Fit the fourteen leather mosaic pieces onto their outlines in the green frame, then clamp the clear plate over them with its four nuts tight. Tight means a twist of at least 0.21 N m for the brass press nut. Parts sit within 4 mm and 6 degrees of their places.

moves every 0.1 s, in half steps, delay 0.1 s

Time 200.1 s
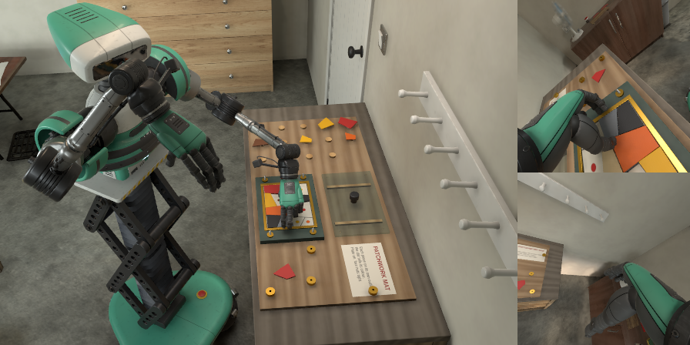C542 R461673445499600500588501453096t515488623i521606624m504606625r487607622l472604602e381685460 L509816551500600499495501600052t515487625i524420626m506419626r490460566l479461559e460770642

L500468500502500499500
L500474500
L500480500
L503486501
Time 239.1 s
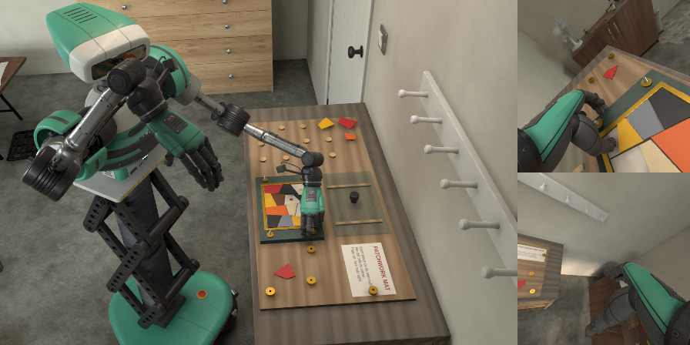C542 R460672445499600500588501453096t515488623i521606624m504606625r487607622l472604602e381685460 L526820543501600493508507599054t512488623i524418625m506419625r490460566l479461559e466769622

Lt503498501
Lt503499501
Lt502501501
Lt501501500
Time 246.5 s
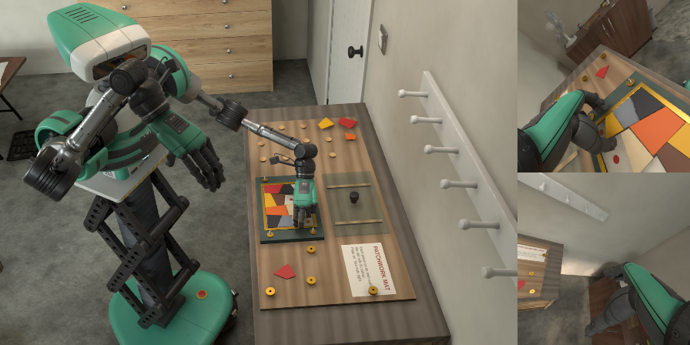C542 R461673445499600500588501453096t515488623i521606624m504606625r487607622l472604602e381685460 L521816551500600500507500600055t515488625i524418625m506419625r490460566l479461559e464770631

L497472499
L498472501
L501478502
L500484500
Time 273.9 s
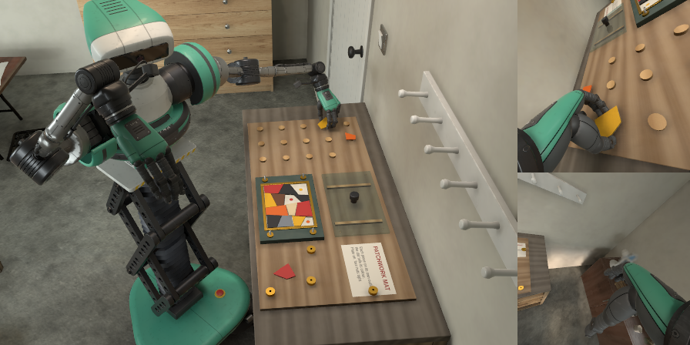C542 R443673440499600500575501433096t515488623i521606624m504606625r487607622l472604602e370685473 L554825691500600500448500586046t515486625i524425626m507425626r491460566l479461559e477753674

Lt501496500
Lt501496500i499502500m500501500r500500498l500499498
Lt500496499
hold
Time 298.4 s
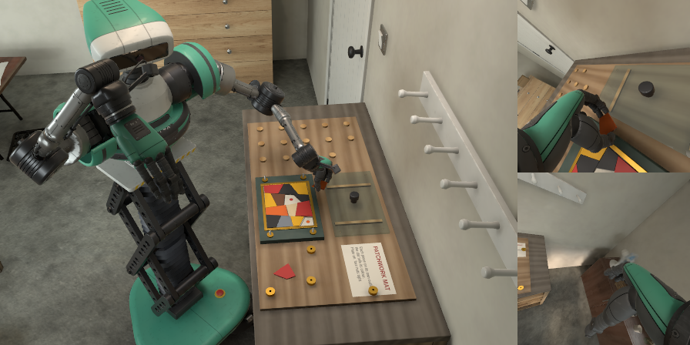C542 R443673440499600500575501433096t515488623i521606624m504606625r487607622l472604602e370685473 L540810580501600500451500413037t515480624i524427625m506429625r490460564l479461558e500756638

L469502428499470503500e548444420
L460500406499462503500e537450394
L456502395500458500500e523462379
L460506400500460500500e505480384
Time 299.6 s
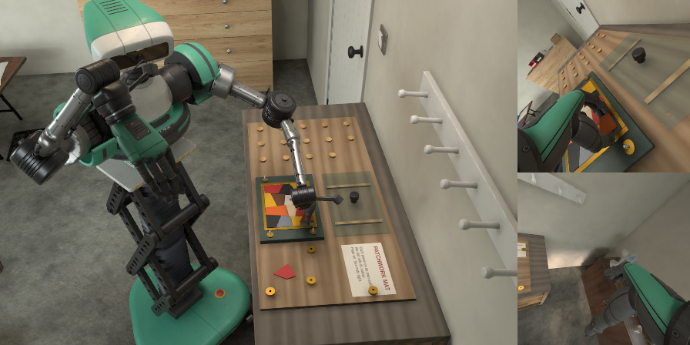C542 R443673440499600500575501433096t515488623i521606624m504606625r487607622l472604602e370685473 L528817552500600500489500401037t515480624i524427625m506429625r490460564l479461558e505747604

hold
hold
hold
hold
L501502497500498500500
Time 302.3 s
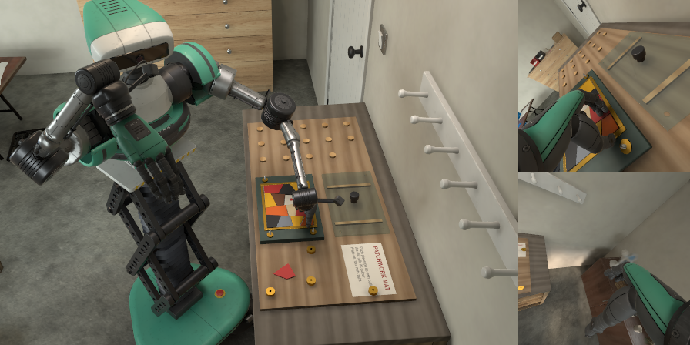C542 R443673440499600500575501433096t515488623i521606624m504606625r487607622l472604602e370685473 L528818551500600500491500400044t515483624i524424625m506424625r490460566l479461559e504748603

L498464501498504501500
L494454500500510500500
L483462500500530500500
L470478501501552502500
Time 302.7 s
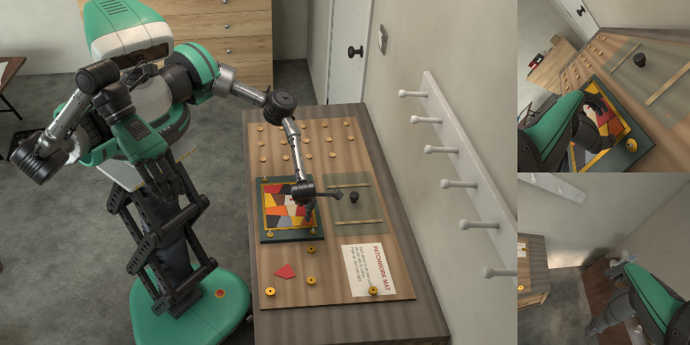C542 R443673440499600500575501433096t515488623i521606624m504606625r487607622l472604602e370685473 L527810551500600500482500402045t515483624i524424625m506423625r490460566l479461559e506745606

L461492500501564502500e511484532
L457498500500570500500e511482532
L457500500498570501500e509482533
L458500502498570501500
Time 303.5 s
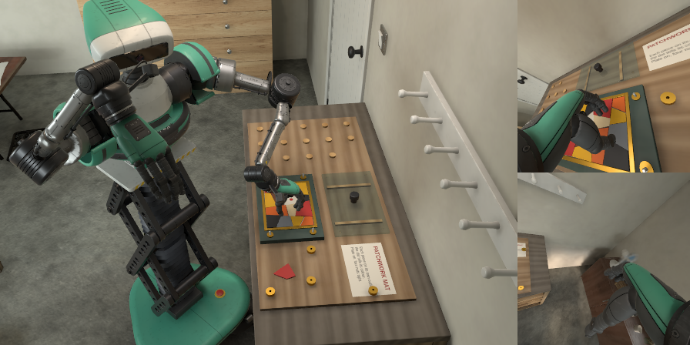C542 R443673440499600500575501433096t515488623i521606624m504606625r487607622l472604602e370685473 L510809552500600500408500462045t515483624i524424625m506423625r490460566l479461559e510739621

L459498499498570501500e505478539
L460498501498570501500e502480542
L462500502498564501500e499482541
L468502502498554501500
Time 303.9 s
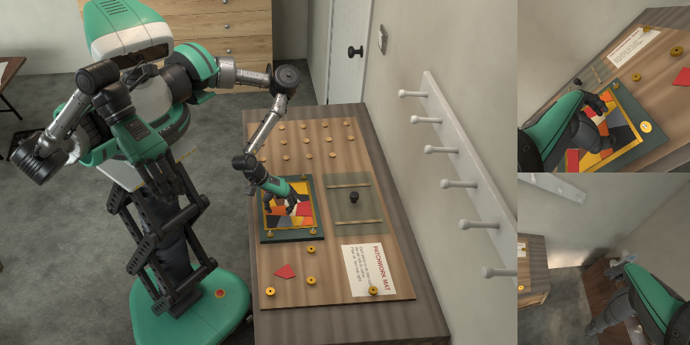C542 R443673440499600500575501433096t515488623i521606624m504606625r487607622l472604602e370685473 L501809552500600500401500515045t515483624i524424625m506423625r490460566l479461559e510735629

L477512501500536500500
L487520501500522500500
L493522499
L500516500
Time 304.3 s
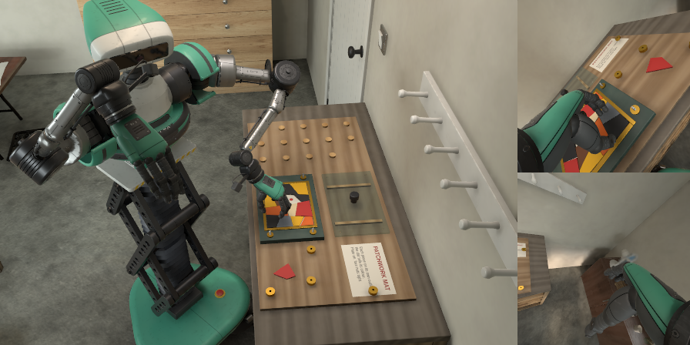C542 R443673440499600500575501433096t515488623i521606624m504606625r487607622l472604602e370685473 L498813552500600500404500529045t515483624i524424625m506423625r490460566l479461559e510735632

L500508500
hold
hold
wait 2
L502500506
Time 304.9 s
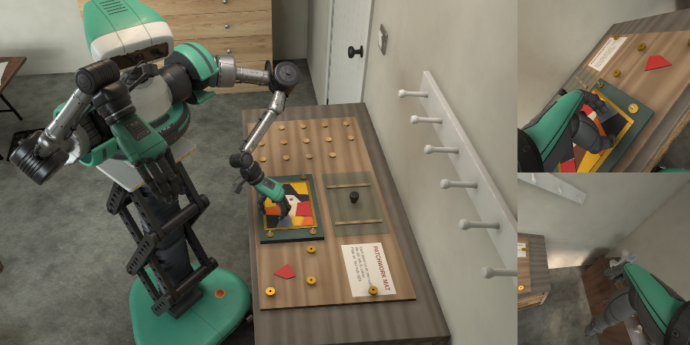C542 R443673440499600500575501433096t515488623i521606624m504606625r487607622l472604602e370685473 L498814552500600500404500529045t515483624i524424625m506423625r490460566l479461559e510735631

L505500513
L508498525
L509500533
L508508531
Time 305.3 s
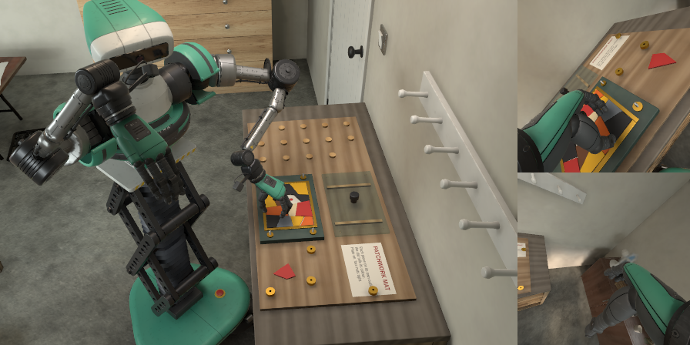C542 R443673440499600500575501433096t515488623i521606624m504606625r487607622l472604602e370685473 L500814557500600500404500529045t515483624i524424625m506423625r490460566l479461559e509734636

L508518525
L505520513
L501518504
L500512500
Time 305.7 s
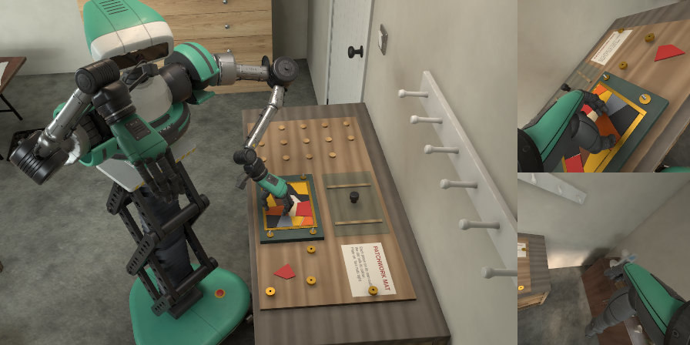C542 R443673440499600500575501433096t515488623i521606624m504606625r487607622l472604602e370685473 L501818559500600500404500529045t515483624i524424625m506423625r490460566l479461559e508735639

L500508500
hold
hold
hold
L498500501
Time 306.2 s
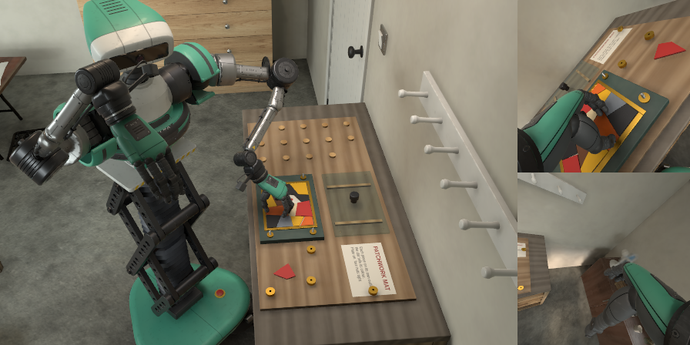C542 R443673440499600500575501433096t515488623i521606624m504606625r487607622l472604602e370685473 L501819559500600500404500529045t515483624i524424625m506423625r490460566l479461559e508736639

L496500501
L494500502
L493500503
L492500501
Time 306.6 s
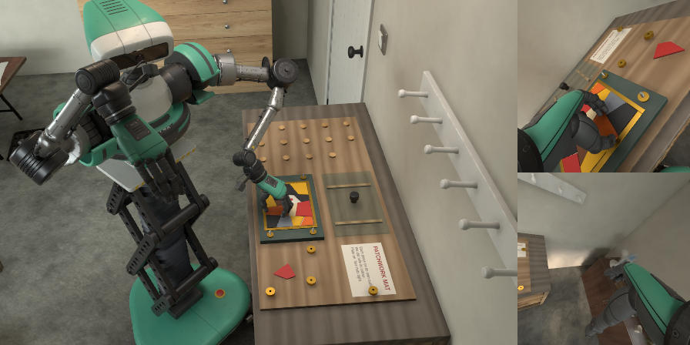C542 R443673440499600500575501433096t515488623i521606624m504606625r487607622l472604602e370685473 L500819560500600500404500529045t515483624i524424625m506423625r490460566l479461559e508736639

L492500501
L494498502
hold
hold
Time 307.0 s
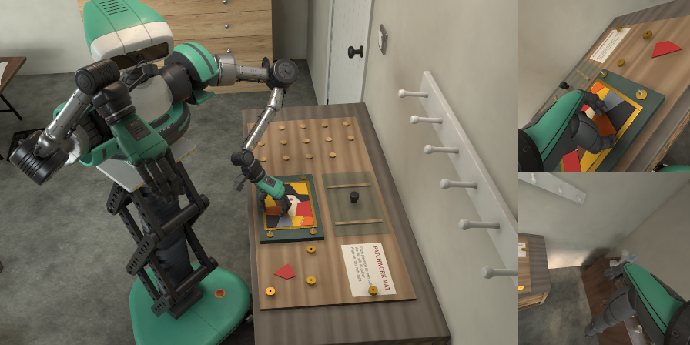C542 R443673440499600500575501433096t515488623i521606624m504606625r487607622l472604602e370685473 L499819560500600500404500529045t515483624i524424625m506423625r490460566l479461559e508736639

hold
L499494498
L500486496
L498484484e507492484
L497488471
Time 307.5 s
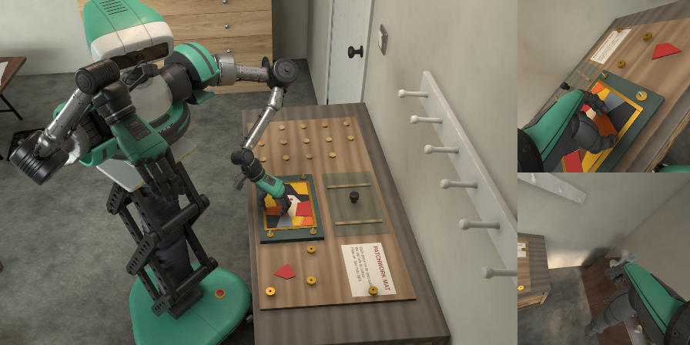C542 R443673440499600500575501433096t515488623i521606624m504606625r487607622l472604602e370685473 L499816558500600499404500529045t515483624i524424625m506423625r490460566l479461559e509735638

L497494467
L498498468
L499498477
L499498486
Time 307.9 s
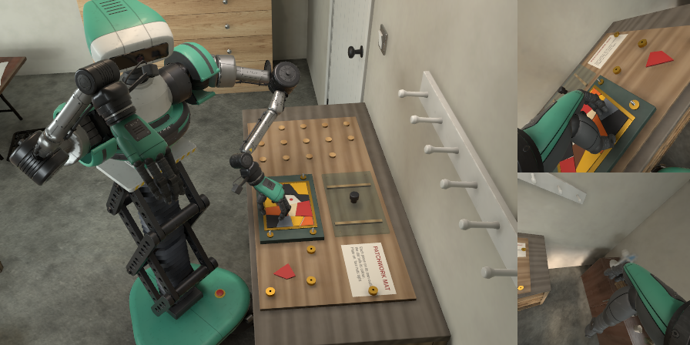C542 R443673440499600500575501433096t515488623i521606624m504606625r487607622l472604602e370685473 L498816552500600500404500529045t515483624i524424625m506423625r490460566l479461559e510736632

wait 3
L500500500
hold
hold
L500492500
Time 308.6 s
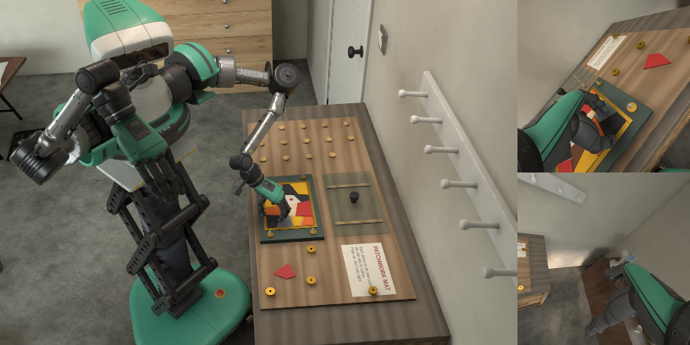C542 R443673440499600500575501433096t515488623i521606624m504606625r487607622l472604602e370685473 L498816552500600500404500529045t515483624i524424625m506423625r490460566l479461559e510736631

L500484500
L500470500
L500458500
L502444499
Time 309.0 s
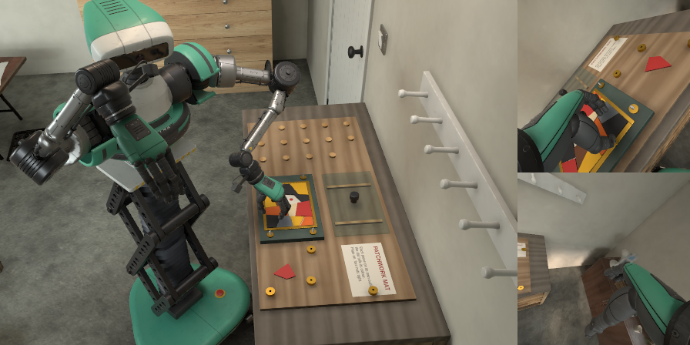C542 R443673440499600500575501433096t515488623i521606624m504606625r487607622l472604602e370685473 L498810552500600499404500529045t515483624i524424625m506423625r490460566l479461559e510734632

L502438499e504470509
L500446500
L498462501
L500476500503500501500
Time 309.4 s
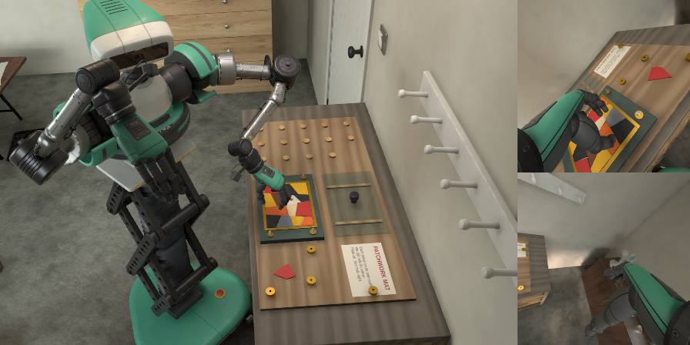C542 R443673440499600500575501433096t515488623i521606624m504606625r487607622l472604602e370685473 L498800552500600500404500529045t515483624i524424625m506423625r490460566l479461559e510730634

L501484497
L500492500
hold
hold
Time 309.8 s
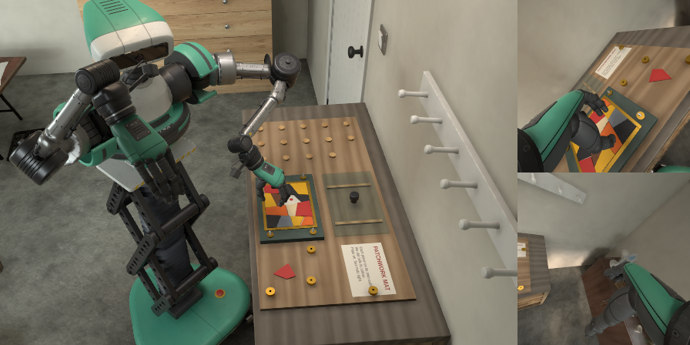C542 R443673440499600500575501433096t515488623i521606624m504606625r487607622l472604602e370685473 L498797552500600500404499529045t515483624i524424625m506423625r490460566l479461559e511729634

L500500500
B500501499
B496504490
B488510473
B480516454
B475521441
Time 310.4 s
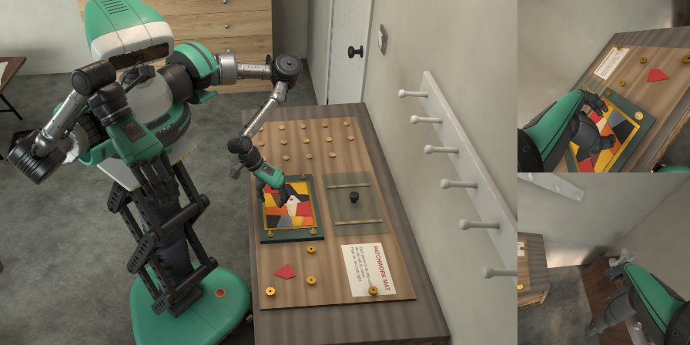C542 R437674440499600501571502430096t515488623i521606624m504606625r487607622l472604602e362685481 L497798549499600501406499534045t515483624i524424625m506423625r490460566l479461559e513729632

B473523437
B475522440
B480518451
B487512468
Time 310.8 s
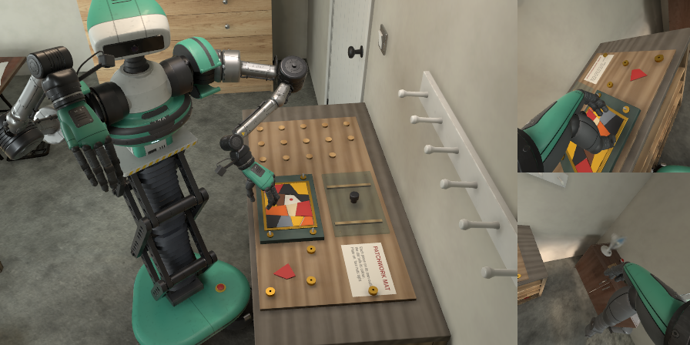C542 R409672454500600500558500419096t515488623i521606624m504606625r487607622l472604602e344685502 L487797549500600500413500549045t515483624i524424625m506423625r490460566l479461559e519729626

hold
hold
hold
hold
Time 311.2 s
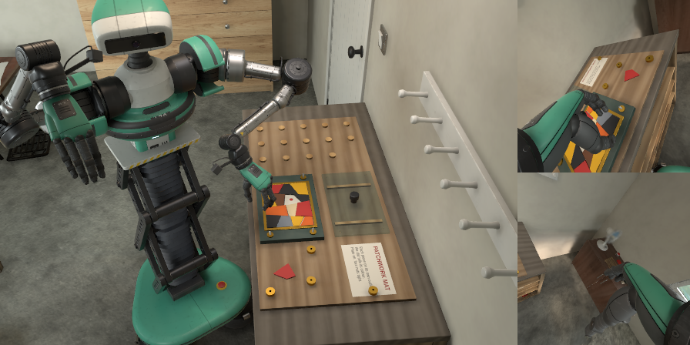C542 R405673454499600501555501416096t515488623i521606624m504606625r487607622l472604602e342685505 L487798548500600501415499552045t515483624i524424625m506423625r490460566l479461559e520729625

hold
hold
hold
hold
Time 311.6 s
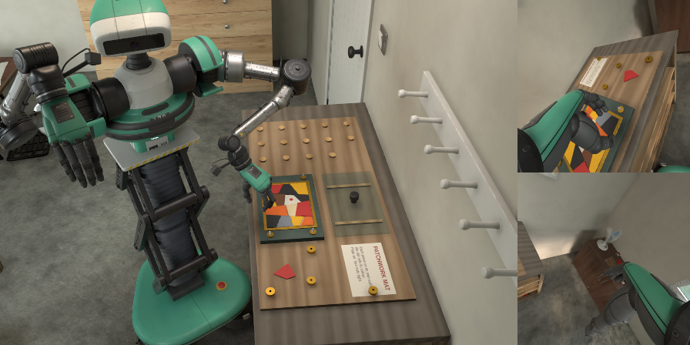C542 R405672455499600500555501416096t515488623i521606624m504606625r487607622l472604602e342685505 L486797548500600500415500552045t515483624i524424625m506423625r490460566l479461559e519729625

hold
hold
hold
R501506502e501510497 L498506501e497532510
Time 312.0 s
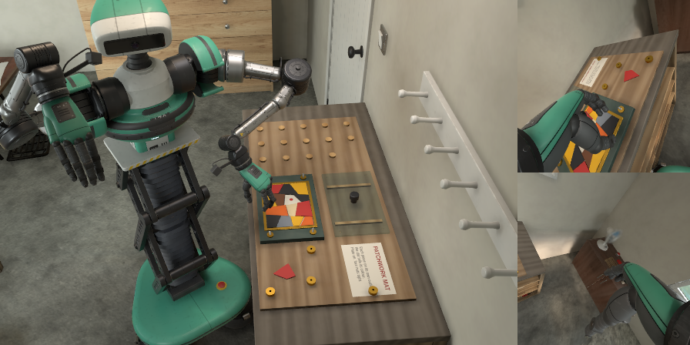C542 R405673454499600501555501416096t515488623i521606624m504606625r487607622l472604602e342685505 L486798548500600501415499552045t515483624i524424625m506423625r490460566l479461559e519729625

R501522502e504528494 L500522500e490582523
R502540499e505546491 L501540502e484616530
R501550497e503554492 L503550501e481624529
R501546497e506552493 L502546499e477618524
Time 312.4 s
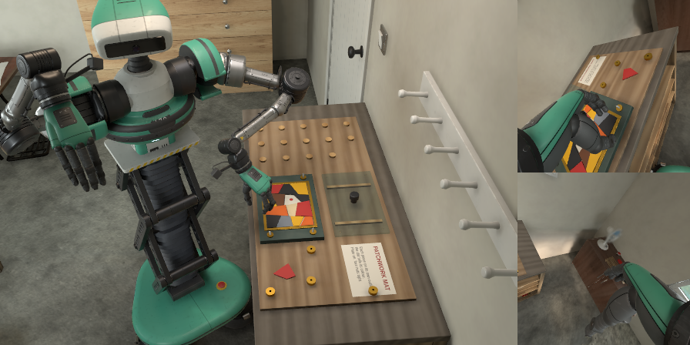C542 R405679454499600501555501416096t515488623i521606624m504606625r487607622l472604602e342693504 L486804548499600501415499552045t515483624i524424625m506423625r490460566l479461559e517749630

R498534501e509544494 L500536500e476610520
R498514505e507526497 Le473590517
Le477552513
hold
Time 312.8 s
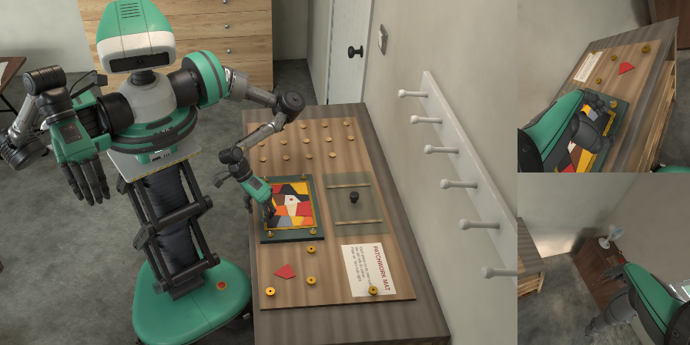C542 R405685454499600501555501416096t515488623i521606624m504606625r487607622l472604602e344699503 L486810548499600501415499552045t515483624i524424625m506423625r490460566l479461559e512767633

hold
hold
hold
Lt500502500i500497501m500501499
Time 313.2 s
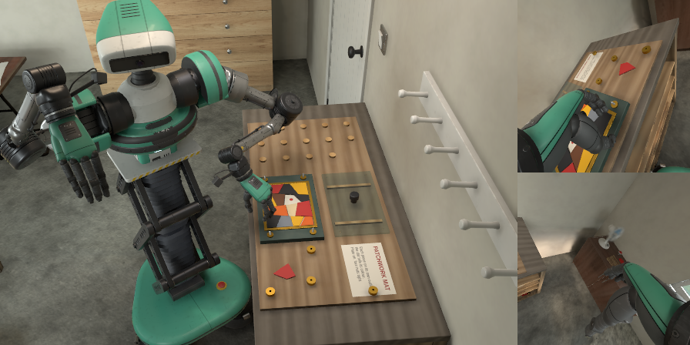C542 R405685455499600501555501416096t515488623i521606624m504606625r487607622l472604602e343699503 L486809548499600500415499552045t515483624i524424625m506423625r490460566l479461559e512767634

Lt500509501i498489502m499514492
Lt500519501i495480501m499529474
L500500500t500524499i493477498m499527461
Lt500519497i494483496m502516461
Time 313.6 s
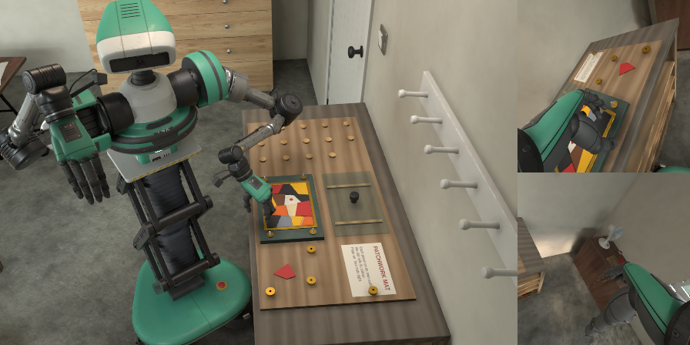C542 R405685455499600501555501416096t515488623i521606624m504606625r487607622l472604602e343699503 L486809548499600500415499552059t515502625i519403626m505452599r490460566l479461559e512767634

Lm501506480
Lm500501491
Lt500502500m500500496
hold
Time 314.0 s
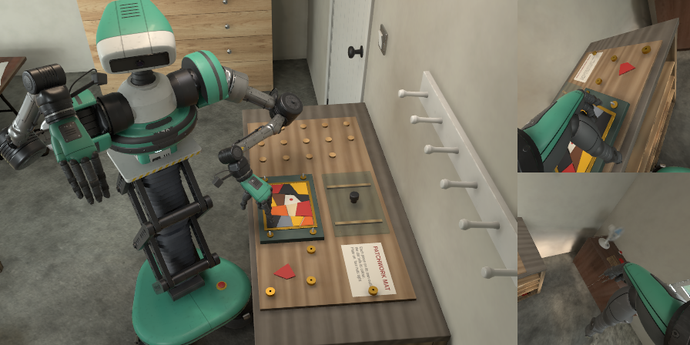C542 R405685454499600501555501416096t515488623i521606624m504606625r487607622l472604602e343699503 L486810548499600500415499552069t515512623i516398625m506457577r490460566l479461559e512767634

L501500497500502500500t500488502i499505501
L504500490500504500500t500483501i499510500
L511500478500506500500i500509500
L514500466500510500500t500490500i500505499
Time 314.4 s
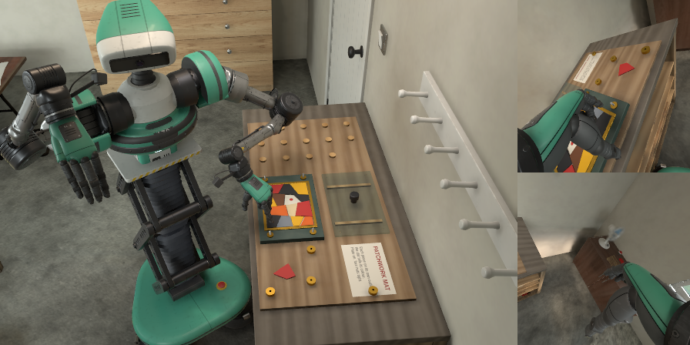C542 R405685455499600501555501416096t515488623i521606624m504606625r487607622l472604602e343699503 L487810546499600501416499554049t515497624i515409626m506456575r490460566l479461559e512767633

L523500445500516500500t500489500i500507499
L535500421498524501500t500486500i500510499
L544500400498530501500t500489500i500510500
L550500389497532499500t500490500i500512500
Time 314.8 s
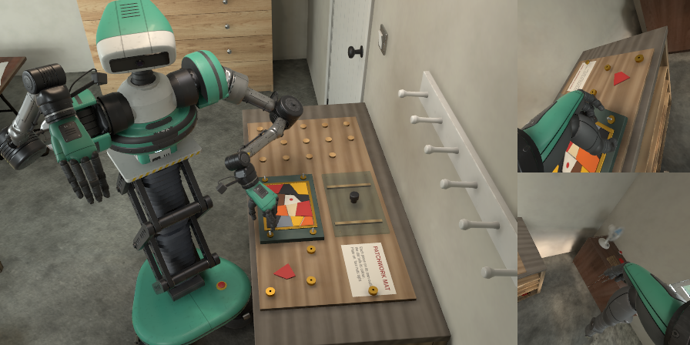C542 R405685455499600501555501416096t515488623i521606624m504606625r487607622l472604602e343699503 L493810534499600501424499565033t515485624i515418625m506456575r490460566l479461559e511767626

L551500385497534499500t500501500i500503500e497494434
L553500384497536499500t501492499i501510499m500500498r500500499l500500499e496490431
L547508397497532499500t500499500i500504500m500500499r500500501l500500501e491492435
L536524419497524499500t500497500i500504500m500500501l500500501
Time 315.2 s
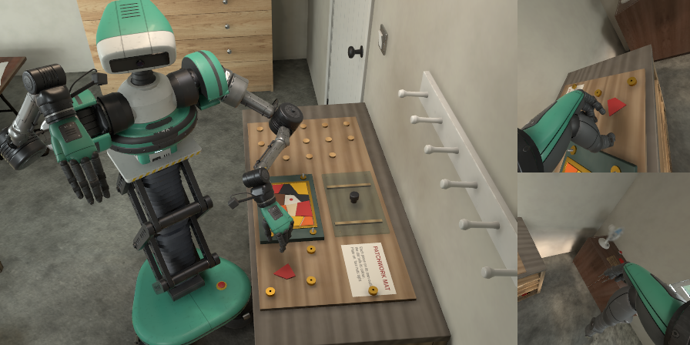C542 R405685454499600501555501416096t515488623i521606624m504606625r487607622l472604602e343699503 L503810510500600501442499581021t515478624i516428625m506456573r490460565l479461559e510766612

L522536448497516499500t500494499i500507499m501500500r499500500l500500499
L510538477t500499500i500501500m500500501l500500499
L502530495t500494499i500506499m500500499r500500499
L501520502t500503501i500497501m500500501r500500501l500500501
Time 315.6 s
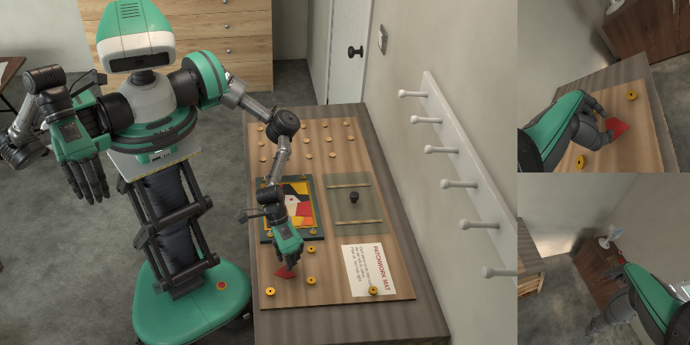C542 R405685454499600501555501416096t515488623i521606624m504606625r487607622l472604602e343699503 L507817501500600501450500586015t515474624i516432625m506457574r490460565l479461559e508768607

L499512503r500500501
hold
hold
hold
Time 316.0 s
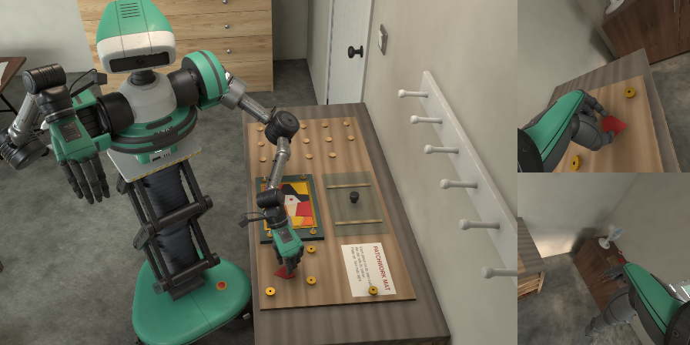C542 R405685454499600501555501416096t515488623i521606624m504606625r487607622l472604602e343699503 L506819501500600500450500586018t515477625i516430626m507457575r490460566l478461560e507768607

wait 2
L502506499500498500500
L503514497500496500500
L501520497
L500522500501498502500
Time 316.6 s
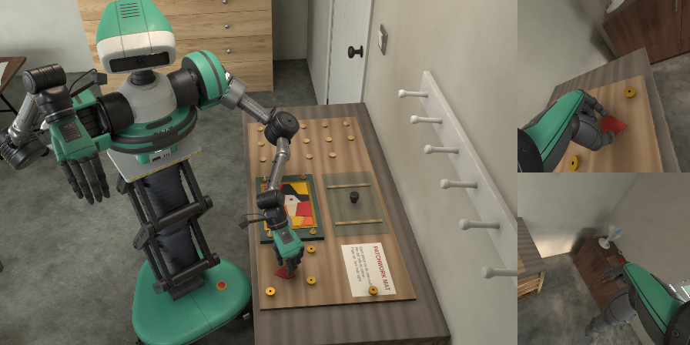C542 R405685454499600501555501416096t515488623i521606624m504606625r487607622l472604602e343699503 L507821500500600500448500585018t515477625i516430626m507457575r490460566l478461560e506769607

L501518502
L501512502
L500506500
Li499500500
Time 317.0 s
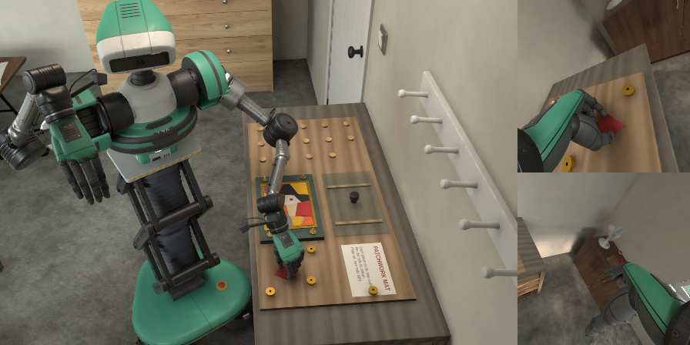C542 R405685455499600501555501416096t515488623i521606624m504606625r487607622l472604602e343699503 L507823500500600500448500585019t515477625i516430626m507457575r490460566l478461560e506770607

hold
Li499499500
Lt500496500i500503500
Lt500494500i500505500
Li500505500
Lt500499500i500506500
Lt501493498i501507498m499500499
Lt501483495i502516495m500500497r500500498l501500498
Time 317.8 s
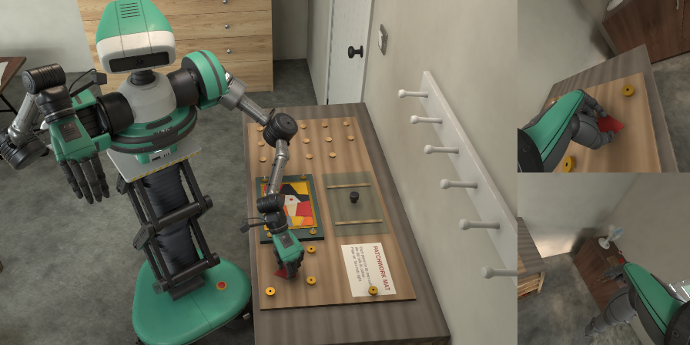C542 R405685455499600501555501416096t515488623i521606624m504606625r487607622l472604602e343699503 L507823500500600500448500585017t515476625i515432626m506457574r490460566l478461560e506770607

Lt502473491i504524491r500500497l501500497
Lt503470490i505527490m500500497r500500497
Lm500500497r500500497l501500497
Lm500500497r500500497
Lm500500497r500500497l501500498
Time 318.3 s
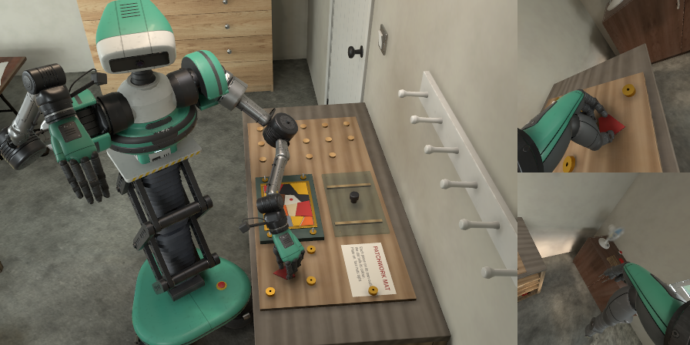C542 R405685455499600501555501416096t515488623i521606624m504606625r487607622l472604602e343699503 L507823500500600500447500585016t514475625i519432626m506456570r490460562l479461556e506770607

Lm500500497r500500497l500500498
hold
Lm500500497r500499497l500499498
L499500503
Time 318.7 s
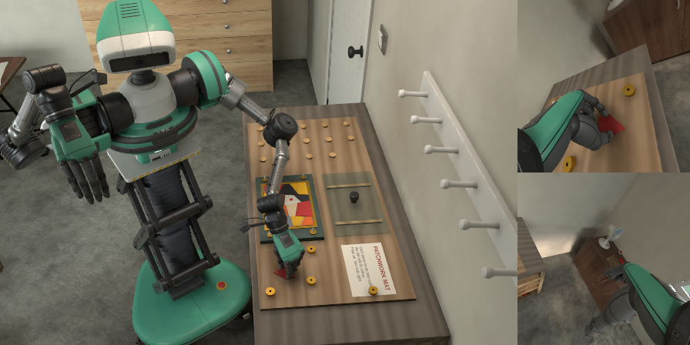C542 R405685455499600501555501416096t515488623i521606624m504606625r487607622l472604602e343699503 L507823500500600500447500585015t513475624i520432626m507456566r490460559l479461553e506770607

L499492503m500500497l500499498
L500478500
L500458500t504479494i498520493m500499498r500499499l500499499
L500438506500506500500t504486497i497513496l500499499
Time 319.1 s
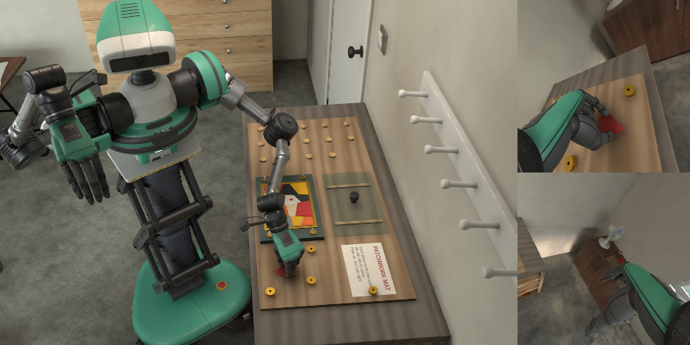C542 R405685454499600501555501416096t515488623i521606624m504606625r487607622l472604602e343699503 L507819500499600500448500585016t512475624i519432626m507456563r490459557l478459551e507769607

L501428513500516500500m500499499r500499499l500499499
L502450521500528500500t503484496i501515496r499499499
L504478526500536500500r499498499e524476538
L504498531501540502500
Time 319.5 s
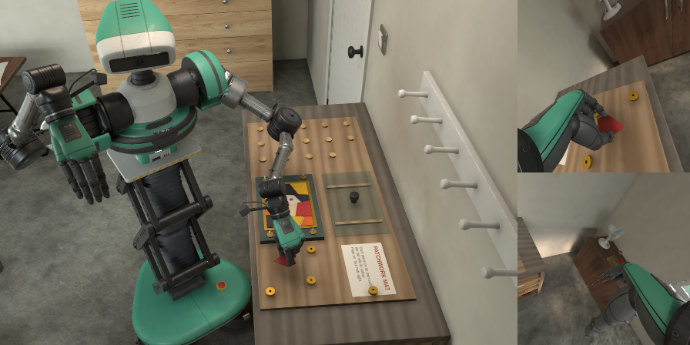C542 R405685455499600501555501416096t515488623i521606624m504606625r487607622l472604602e343699503 L507809504500600500463500593017t514475625i515432626m507455562r490458556l478458551e511764612

L504500531501542502500
L502500532501542502500t502485497i502514497
L503498533498542501500t502484496i502515496
L503500533498540501500t501486496i501514496
